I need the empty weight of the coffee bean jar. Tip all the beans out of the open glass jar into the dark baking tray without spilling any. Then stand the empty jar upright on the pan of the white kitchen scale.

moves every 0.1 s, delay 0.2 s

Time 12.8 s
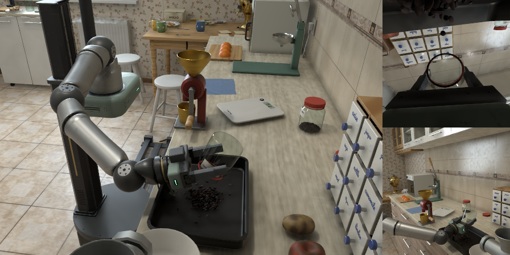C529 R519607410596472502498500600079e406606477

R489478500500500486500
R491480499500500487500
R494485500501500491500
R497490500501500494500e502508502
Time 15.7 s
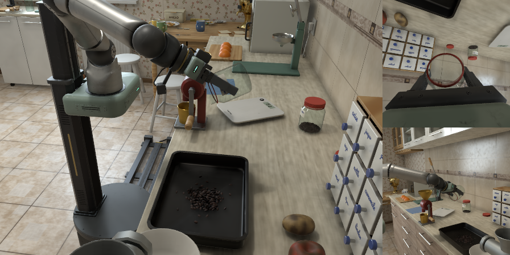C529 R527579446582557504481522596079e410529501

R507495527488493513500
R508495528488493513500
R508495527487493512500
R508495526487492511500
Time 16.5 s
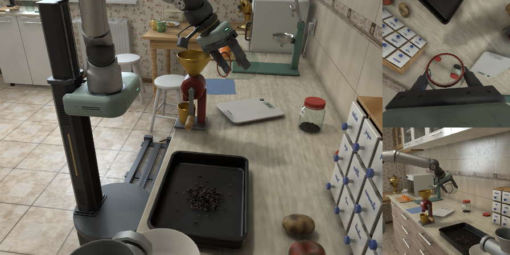C529 R534575470557582491449544574079e425512524

R508498526487490508500
R509498526486489508500e508494516
R509499525486489508500
R509499525487489507500
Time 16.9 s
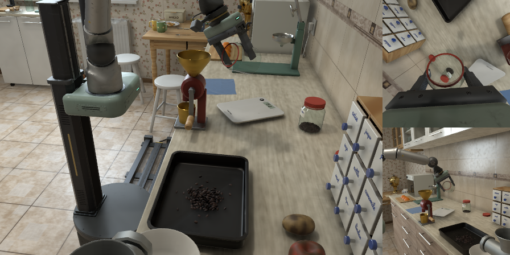C529 R538574482548586481433549555079e430508532

R509500526487488506500
R509500526486488506500
R509501526487488506500
R510502525487488505500
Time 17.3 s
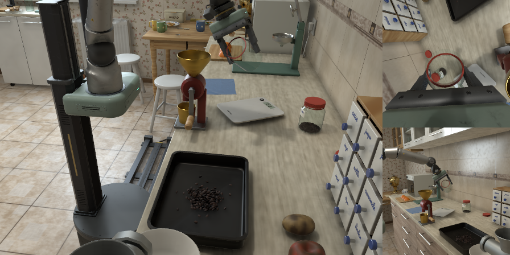C529 R542574493543586471420551531079e433506540

R509504524487487505500
R510504525487487504500
R509505525488487504500
R509507524488487504500
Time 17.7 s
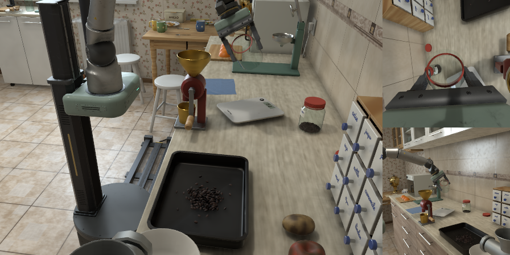C529 R546576504543582463413548505079e435505546

R510509523488486504500e505500504
R509511523488486504500
R508512521488486504500
R508514520488486503500
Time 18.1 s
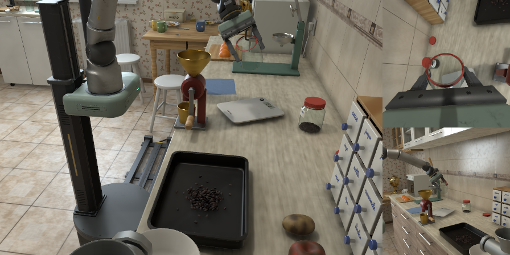C529 R550580514547577457412541478079e438504548

R508517519488485503500
R507518517488485503500
R506520515489486503500
R506522513489485503500
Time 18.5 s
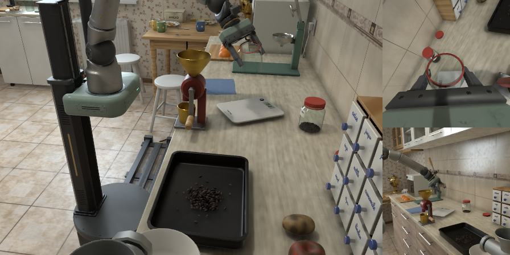C529 R554587522553572454418530452079e441505551

R505523511489485503500
R504524509489485503500
R503524508489485503500e511507493
R503525506489485503500
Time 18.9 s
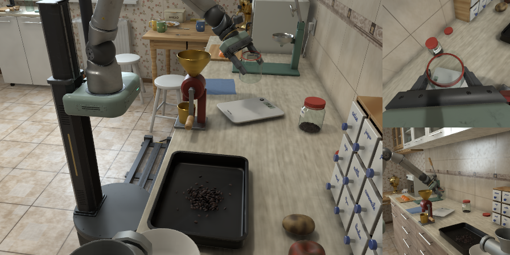C529 R556597527560567456430516430079e446507551

R502526504490486502500
R502528504491487502500
R501527502494492502500
R501522501
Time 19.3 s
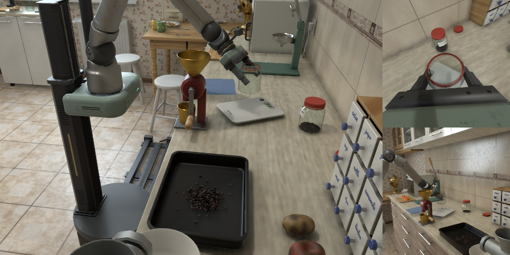C529 R557609529567562459447502415079e452511546

R500512501499499500500
hold
hold
hold
